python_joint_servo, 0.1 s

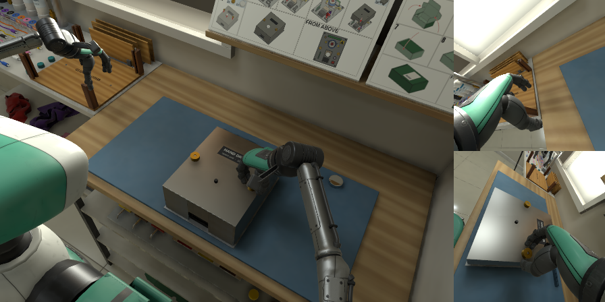R joints 122 67 -103 103 120 -63 -37, 508 -211 133, 0 -1 -100, 38 93 -1, 33, tips 15 23 124, 24 70 125, 6 70 125, -10 41 66, -21 40 59. L joints 142 69 -122 99 79 -67 46, 583 376 170, 0 -1 -100, -97 -26 0, 79, tips 15 0 124, 24 -94 125, 7 -94 126, -10 -40 66, -22 -39 60. Torso joints 186. Base. Camera 40 -391 811, 58 32 -75, 52 -85 4
right.servo_j([2.128, 1.170, -1.796, 1.804, 2.091, -1.107, -0.637])
right.gripper.move(0.033)
right.move_thumb(0.015, 0.023, 0.124)
right.move_index(0.024, 0.070, 0.125)
right.move_middle(0.006, 0.070, 0.125)
right.move_ring(-0.010, 0.041, 0.066)
right.move_little(-0.021, 0.040, 0.059)
left.servo_j([2.486, 1.209, -2.125, 1.727, 1.384, -1.177, 0.800])
left.gripper.move(0.079)
left.move_thumb(0.015, 0.000, 0.124)
left.move_index(0.024, -0.094, 0.125)
left.move_middle(0.007, -0.094, 0.126)
left.move_ring(-0.010, -0.040, 0.066)
left.move_little(-0.022, -0.039, 0.060)
torso.move(0.186)
base.move(0.000, 0.000, 0.000)

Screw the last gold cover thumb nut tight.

right.servo_j([2.073, 1.044, -1.755, 1.602, 2.290, -1.335, -1.113])
right.move_thumb(0.015, 0.023, 0.125)
right.move_index(0.024, 0.071, 0.125)
right.move_middle(0.006, 0.071, 0.126)
right.move_ring(-0.010, 0.041, 0.067)
right.move_little(-0.021, 0.040, 0.060)
left.servo_j([2.494, 1.210, -2.120, 1.726, 1.388, -1.185, 0.796])
left.move_thumb(0.014, 0.000, 0.124)
left.move_ring(-0.010, -0.040, 0.065)
torso.move(0.183)
